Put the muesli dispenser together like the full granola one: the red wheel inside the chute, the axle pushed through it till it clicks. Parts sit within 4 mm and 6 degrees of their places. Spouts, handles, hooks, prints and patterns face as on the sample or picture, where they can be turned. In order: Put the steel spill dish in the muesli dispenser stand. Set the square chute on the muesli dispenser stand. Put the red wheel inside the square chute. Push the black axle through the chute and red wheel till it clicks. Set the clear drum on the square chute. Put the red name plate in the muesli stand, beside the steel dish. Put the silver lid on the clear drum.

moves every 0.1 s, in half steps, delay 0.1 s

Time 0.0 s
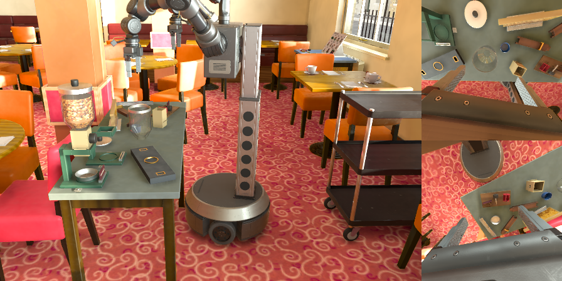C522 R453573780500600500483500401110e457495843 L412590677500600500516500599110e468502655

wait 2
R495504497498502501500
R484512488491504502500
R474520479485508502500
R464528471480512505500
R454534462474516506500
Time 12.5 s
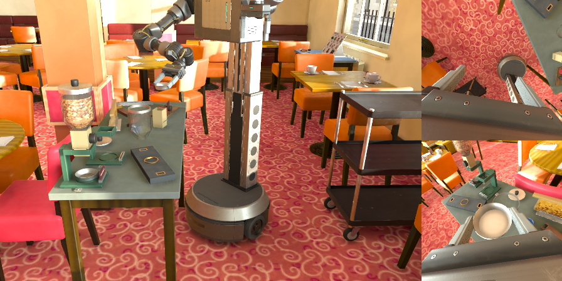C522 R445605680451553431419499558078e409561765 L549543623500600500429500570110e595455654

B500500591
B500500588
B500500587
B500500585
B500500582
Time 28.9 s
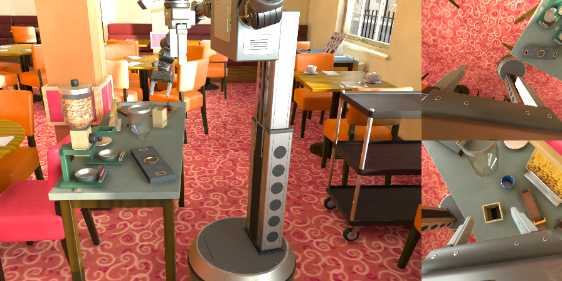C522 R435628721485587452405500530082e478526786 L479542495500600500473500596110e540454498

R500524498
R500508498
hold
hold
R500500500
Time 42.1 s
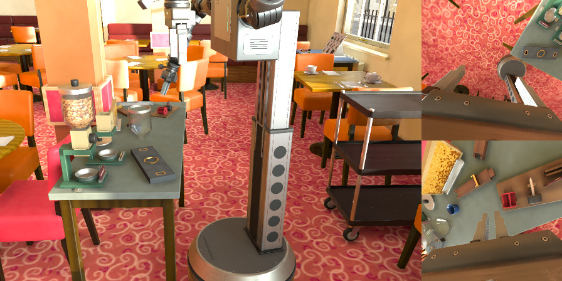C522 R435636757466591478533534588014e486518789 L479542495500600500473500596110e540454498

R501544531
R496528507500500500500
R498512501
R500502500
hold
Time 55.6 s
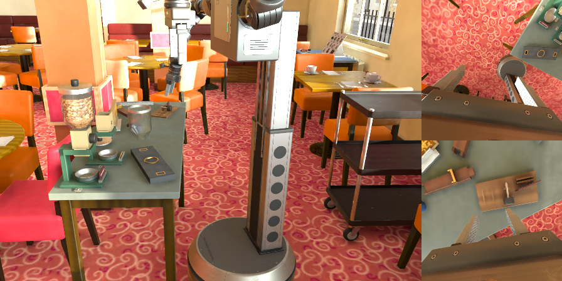C522 R442637765473596507525500597060e484519789 L479542495500600500473500596110e540454498

R513550565
R502546533
R497530512
R497514503500500500500
hold
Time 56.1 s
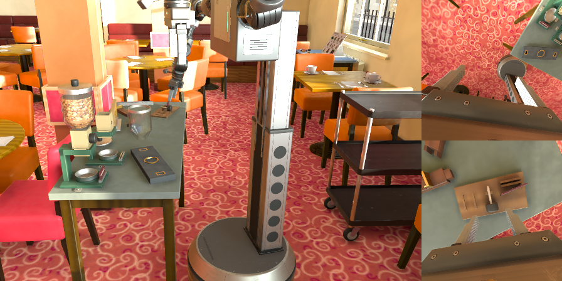C522 R443647776472596508527500596060e481522788 L479542495500600500473500596110e540454498

R502500500
hold
hold
hold
R498516500
R496534499500502500500
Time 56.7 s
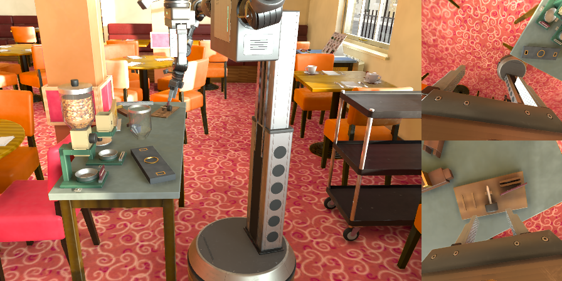C522 R444648777473596508527500596060e481522788 L479542495500600500473500596110e540454498

R494550499e462540480
R490556500e464548479
R491552502e472544481
R489542501e483538485
R493528502
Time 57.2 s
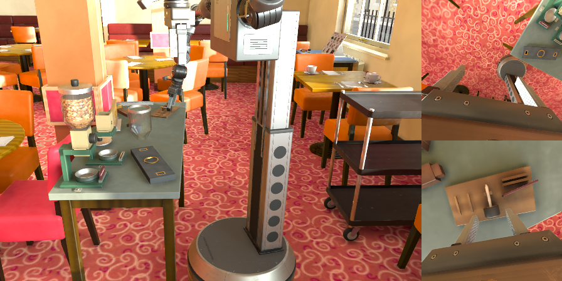C522 R442659777473596508527500596060e473531783 L479542495500600500473500596110e540454498

R498520501
hold
hold
hold
hold
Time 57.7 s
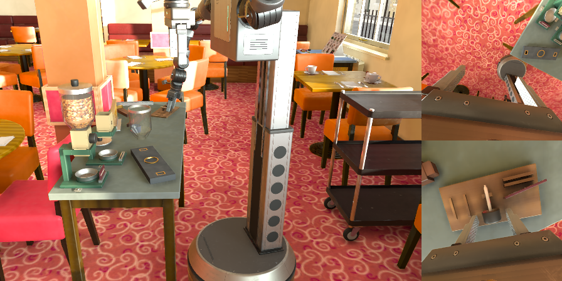C522 R441663777473596508527500596060e471535782 L479542495500600500473500596110e540454498

hold
R500500500500500500460
R500500500500500500460
R500500500500500500460
R500500500500500500460
hold
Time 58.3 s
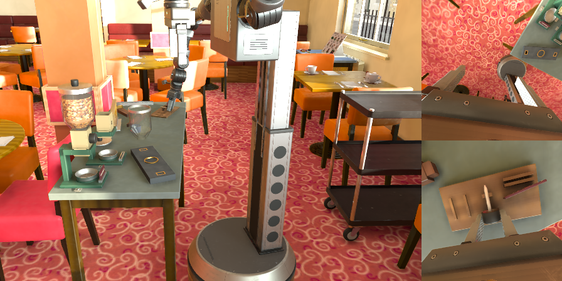C522 R441663777473596508527500596035e471535782 L479542495500600500473500596110e540454498

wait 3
R500484500
R500468498
R499450487
R501440471
R495436443500498500500
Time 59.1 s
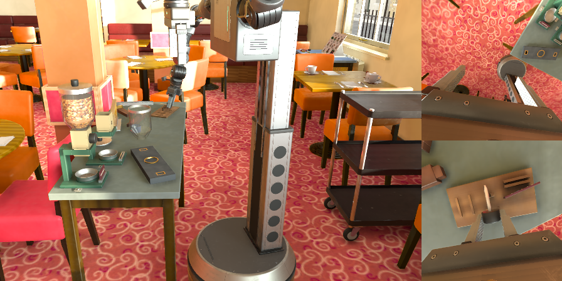C522 R441657775473596508527500596035e474531784 L479542495500600500473500596110e540454498

R494440416500496498500
R492446397500494498500
R491452393499494498500
R490458388498494500500
R490460390500492500500
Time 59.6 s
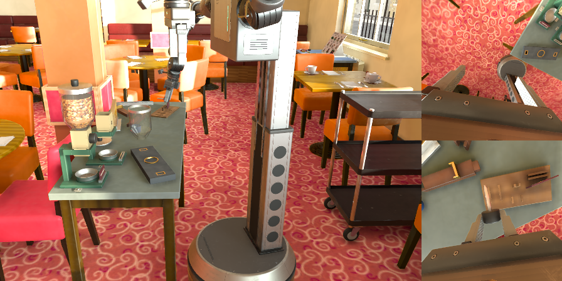C522 R439642753473596507524500597035e476525785 L479542495500600500473500596110e540454498

R490460390500492500500
R489460388499492498500e431522462
R488462390499494498500e415522450
R484460391500494498500
R483458393500494498500
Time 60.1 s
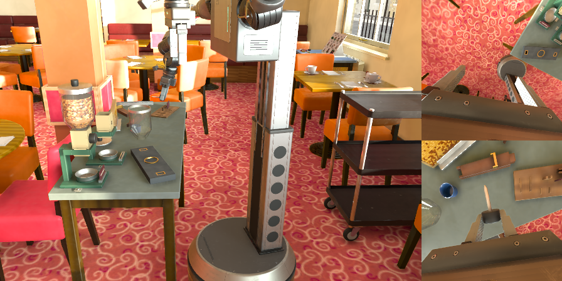C522 R437632726473596504518500598035e462529778 L479542495500600500473500596110e540455499

R481458392500492498500
R479456392500492500500e385500383
R479458392502494500500e377476365
R479458392502494500500e383452349
R480462390500494498500e403438342
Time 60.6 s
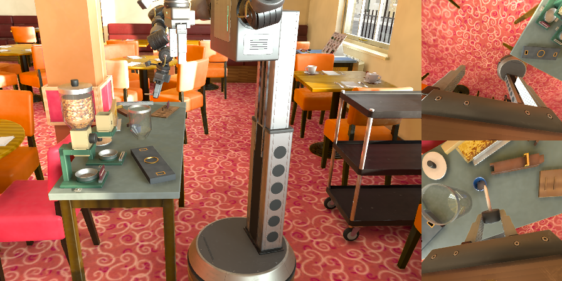C522 R432622699473596503511500599035e435530753 L479542495500600500473500596110e540454498

R482468388500494498500e423440343
R485474387500494498500e443454354
R487482386500494500500e462474363
R489492386500494500500e474472364
R491500385498494500500e484478372
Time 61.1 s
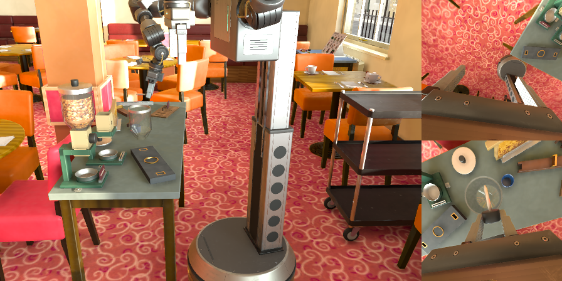C522 R428615671474596502506499600035e417518715 L479542495500600500473500596110e540454498

R492506383498494500500e494492383
R496514382498494500500e502512393
R498520384500494500500
R499528386500492500500
R499530388500492500500
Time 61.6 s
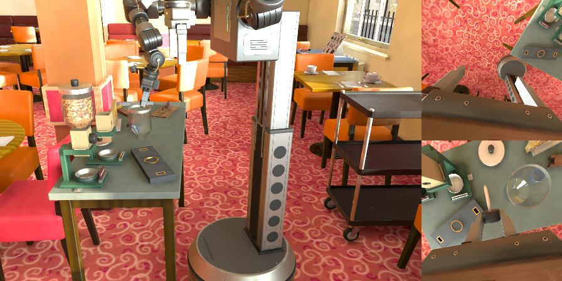C522 R427618641474597501501499600035e416518686 L479542495500600500473500596110e540454498

R495530387498494500500
R490530388498496500500
R480528398498496500500
R472524413
R465516442
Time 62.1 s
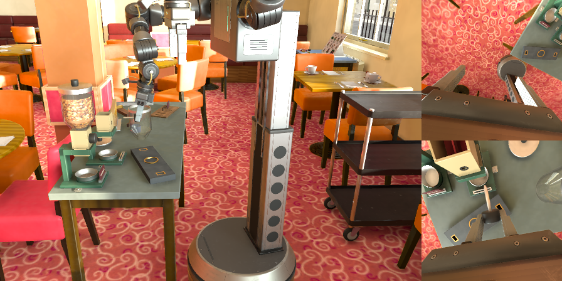C522 R424626614475597499496500600035e422526664 L479542495500600500473500596110e540454498

R464508472
R471502493
hold
hold
hold
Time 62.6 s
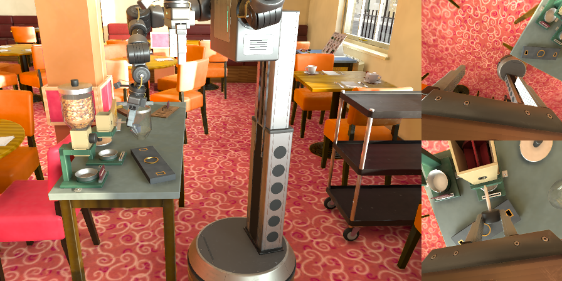C522 R418628608475597499496500600035e424528659 L479542495500600500473500596110e540454498

hold
R492500498
R486500499
R482500500
R484498500
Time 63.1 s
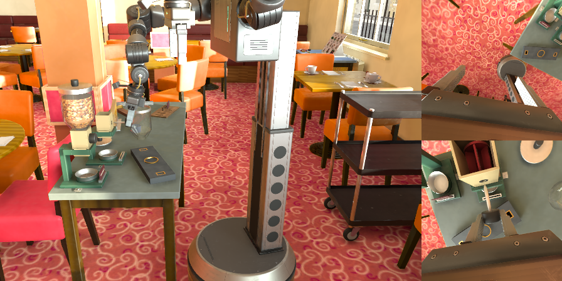C522 R417628608475597499496500600035e424528659 L479542495500600500473500596110e540454498

R484498500
R486498499
R490500500
hold
hold
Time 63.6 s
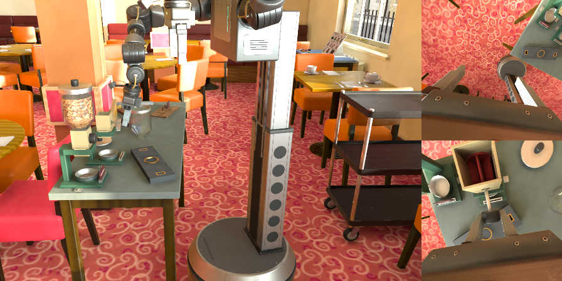C522 R413628608475597499496500600035e424528659 L479542495500600500473500596110e540454498

hold
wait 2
R490500500
R480500499
R471500501
R469500501
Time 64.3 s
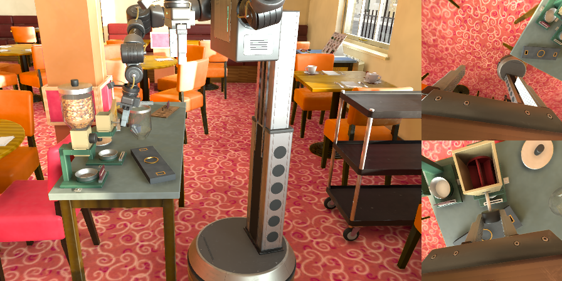C522 R411628608475597499496500600035e424528660 L479542495500600500473500596110e540454498

R467500500
R467502498
R469502499
R474502498
R476504498
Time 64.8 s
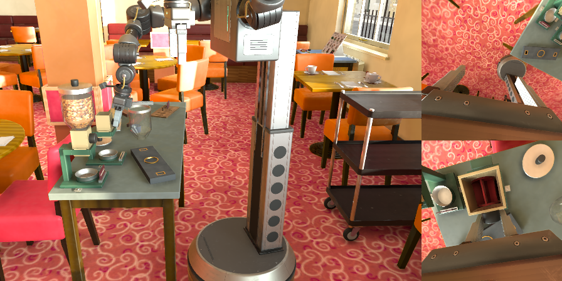C522 R403628608475597499496500600035e424528660 L479542495500600500473500596110e540454498

R471506499
R463508499
R457512500
hold
hold
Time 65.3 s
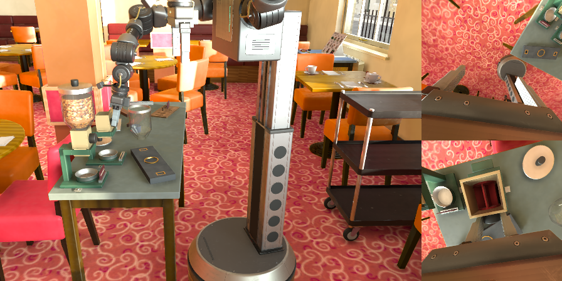C522 R402627608477597499495500600035e425528659 L481542495499600500473500596110e540454498

R461516499
hold
hold
R473512500
R486508499
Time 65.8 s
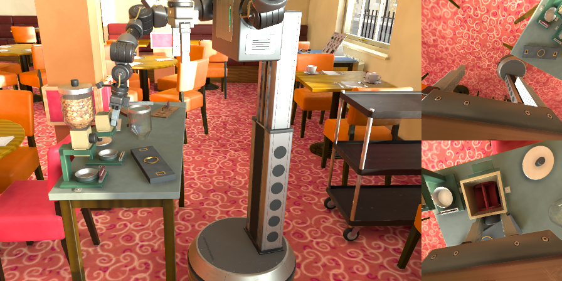C522 R402627608477597499495500600035e425528659 L481542495499600500473500596110e540455498

R496506499
R504502499
R506502499
hold
hold
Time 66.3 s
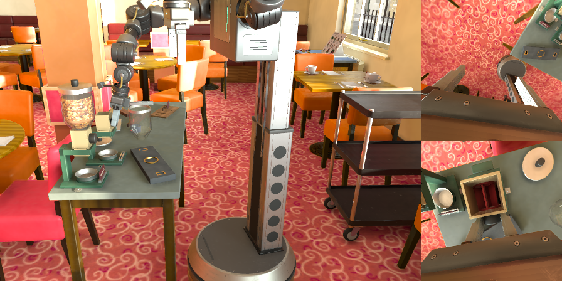C522 R402628608474597499496500600035e424528660 L479542495500600500473500596110e540455498

hold
hold
hold
R504500499500500498517
hold
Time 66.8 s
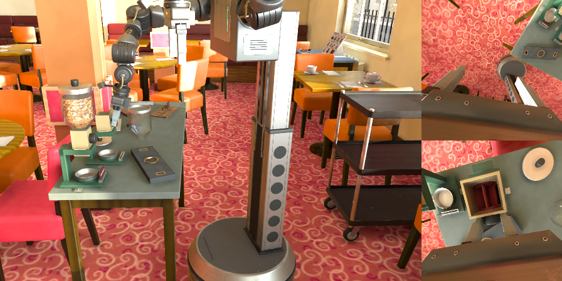C522 R402628608474596499496500600035e424528660 L479542495500600500473500596110e540454498

hold
hold
hold
R500500502
hold
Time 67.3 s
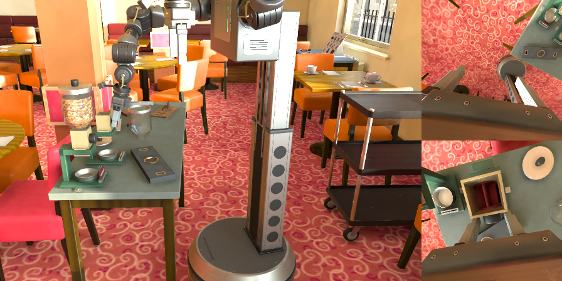C522 R403628607474597499496500600052e424528659 L479542495500600500473500596110e540454498

hold
hold
R508474500
R514452503
R517442515500502500500
R519452531500508500480
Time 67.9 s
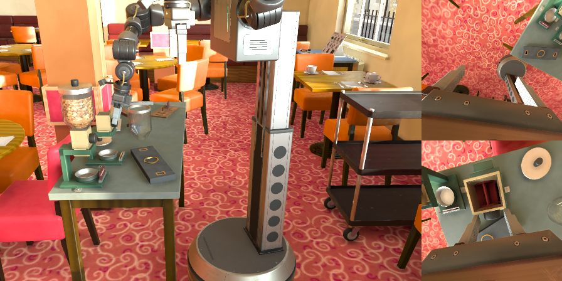C522 R404623608474597499496500600052e423525660 L479542495500600500473500596110e540454498

R522462563502518500500
R523474592501528502500e479478559
R522484611501536504500e480472563
R523492617503538505500e484468558 Le500500500
R523496617503538505500e486476556
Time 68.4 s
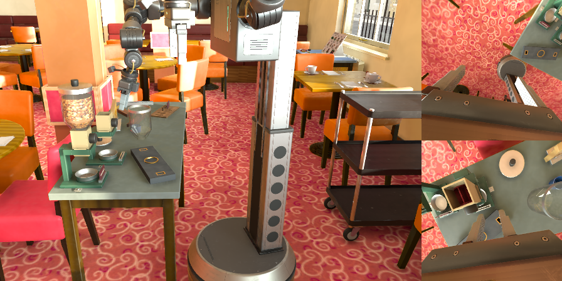C522 R409614624473596504513500599032e418517673 L479542495500600500473500596110e540454498

R521502614502536507500e490472547
R517510607502534507500e491484543
R511518596502530507500e494502542
R505530571501520502500e494520540
R498532543500510502500
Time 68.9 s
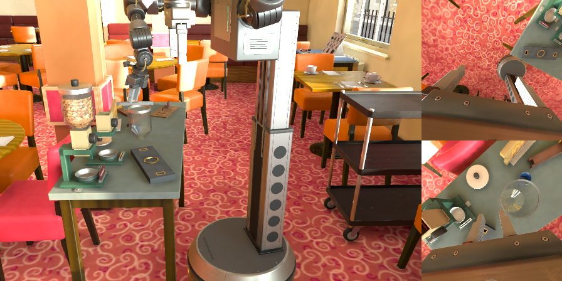C522 R414616652470594514542500591032e416513685 L479542495500600500473500596110e540454498

R498522518500504500500
R499510506
hold
hold
hold
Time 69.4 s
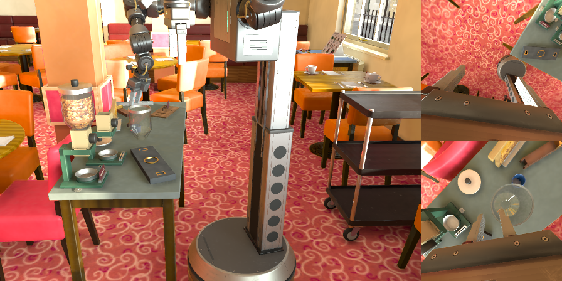C522 R413620657470594515546500589032e415516689 L479542495500600500473500596110e540455499

hold
R495516503
R493534504
R488550507
R486554507
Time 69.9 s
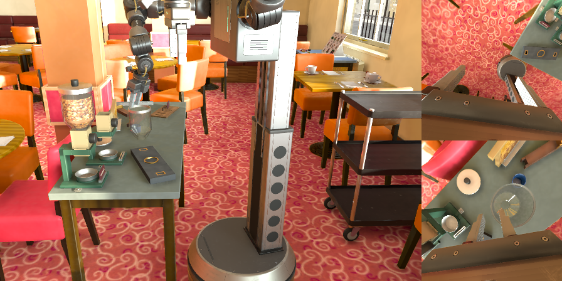C522 R412623658470594516546500589032e415519689 L479542495500600500473500596110e540455499

R488550507
R490542506
R493528504e505536512
R495518503e505530514
Re502516509
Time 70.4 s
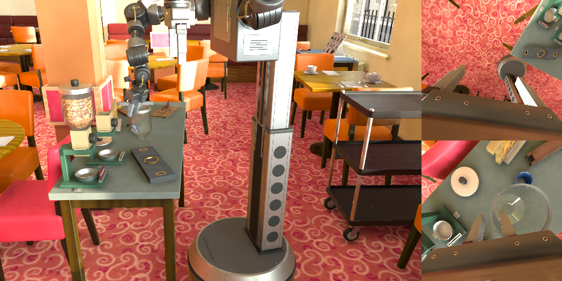C522 R409634659470594516546500589032e416528691 L479542495500600500473500596110e540455499

hold
hold
hold
hold
R500500500500500500468
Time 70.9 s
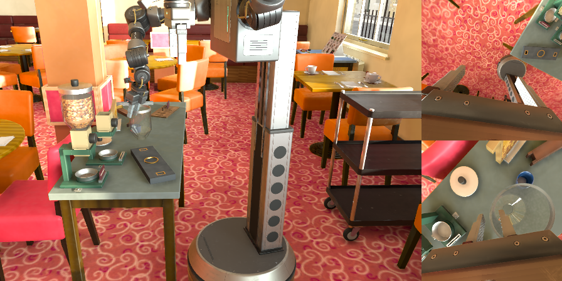C522 R409635659470594516546500589032e416530692 L479542495500600500473500596110e540455499

hold
hold
hold
hold
hold
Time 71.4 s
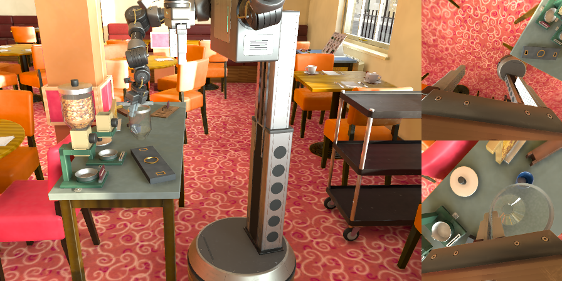C522 R409635659470594516546500589005e416530692 L479542495500600500473500596110e540455499

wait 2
R500486500
R500468498
R499444494500496500500
R500426484500490500500
R499414471500478500500
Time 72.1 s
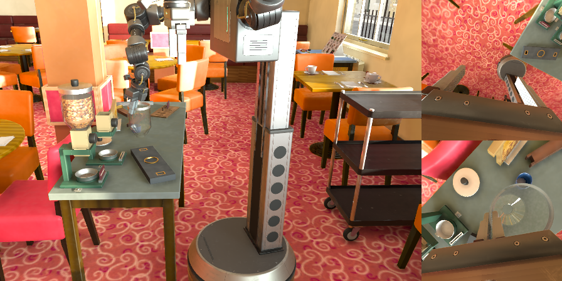C522 R409630659470594515545501589005e416526693 L479542495500600500473500596110e540455499

R496410458500468498500
R496414448500462500500
R495416443498460500500
R496420441498460501500
R493418438498460501500e506438485
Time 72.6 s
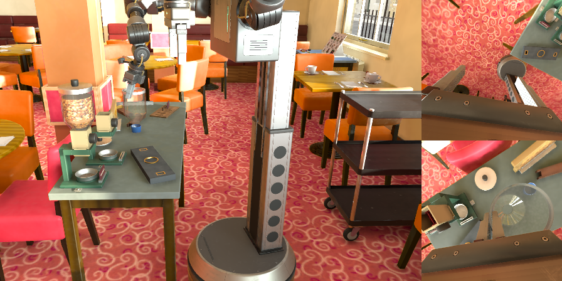C522 R409609648467594505521502598005e415511692 L479542495500600500473500596110e540455499

R494418433499460504500e508438477
R493418430499460506500e510442478
R494422424499460506500e512446476
R491426421499460506500e513452472
R487430412500460508500e515454463
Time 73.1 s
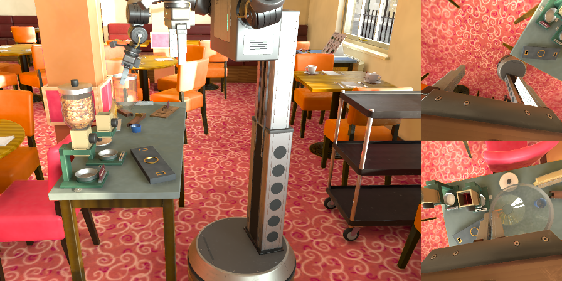C522 R407590631465593492486503599005e417496688 L479543495500600500473500596110e540454498

R484438407500462510500
R483448401500462510500
R482456399499464512500
R485478412500472510500
R487498429501482506500
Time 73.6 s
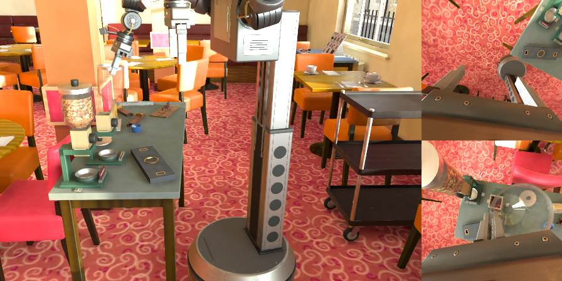C522 R403576608463590479454502589005e421489677 L479542495500600500473500596110e540455499

R493522461500492502500
R496530483500498502500
R498524500
R500510502
hold
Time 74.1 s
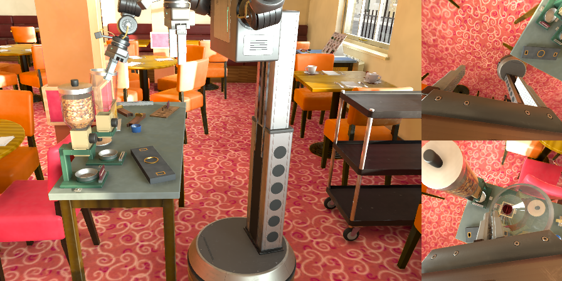C522 R401579597462589475446501584005e422493670 L479543495500600500473500596110e540455499

hold
hold
hold
R500496502501500502500
R501500502
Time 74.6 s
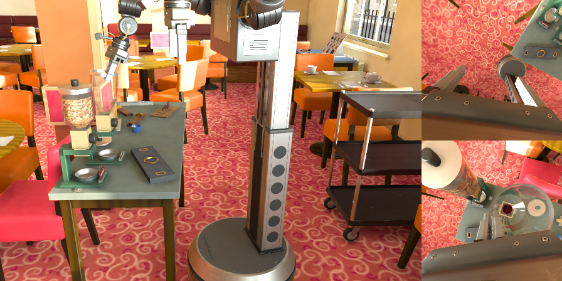C522 R401580597462589475446501584005e422493670 L479543495500600500473500596110e540455499

R505506503499500504500
R507512504499500504500
R503514505
R501512502
R501508502502500499500
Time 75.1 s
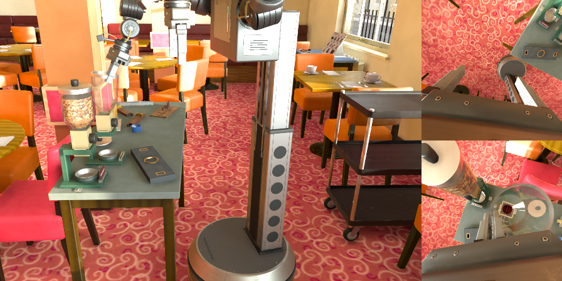C522 R402582598461588475446500584005e421495670 L479542495500600500473500596110e540455499

R498504500505500495500
R491506496508500492500
R486510490509500488500
R484514488510500486500
R486510490507500489500
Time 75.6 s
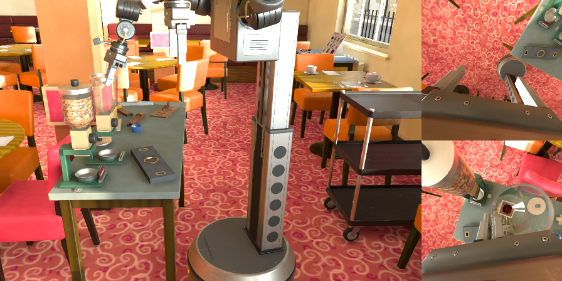C522 R400585597466592479446500584005e422497667 L479542495500600500473500596110e540455499

hold
R498498500
hold
hold
R500498500500500500517
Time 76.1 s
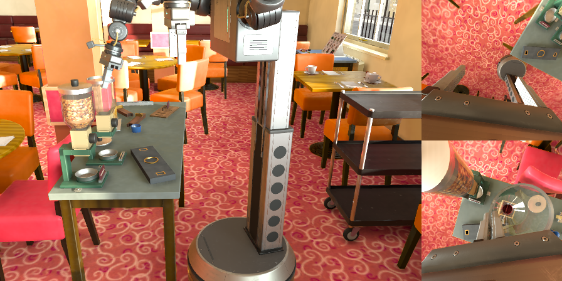C522 R398587596471594482446500584005e422498665 L479542495500600500473500596110e540455499

R500500500
hold
hold
hold
hold
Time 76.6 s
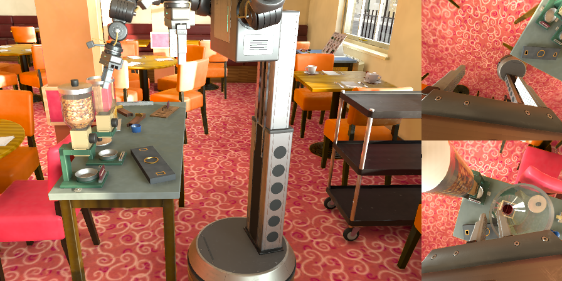C522 R398586595471594482446500584022e422498665 L479542495500600500473500596110e540455499

hold
hold
hold
R500500502
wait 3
R500472500
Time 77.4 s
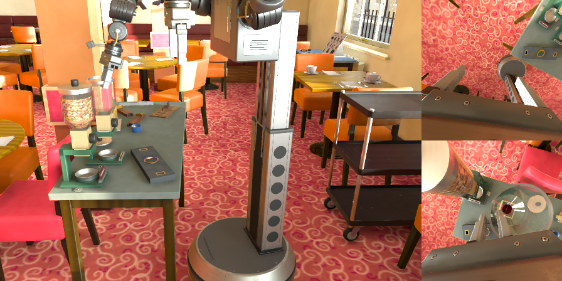C522 R398587596471594482446500584022e422498665 L479542495500600500473500596110e540455499

R502444500e507456506
R505426505e508446510
R513434514e506452516
R532454530500504498500e502462527
R550478549501508496500
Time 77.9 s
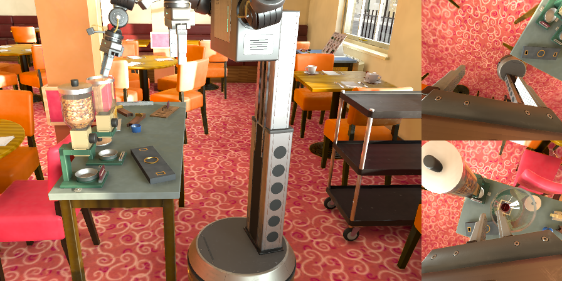C522 R400573597471594482446500584022e423490667 L479543495500600500473500596110e540454498

R565504572504518493500
R569524587504526491500
R560534599507532489500e492494539
R548540607507536489508e497488538
R536542612509540490500e494496542
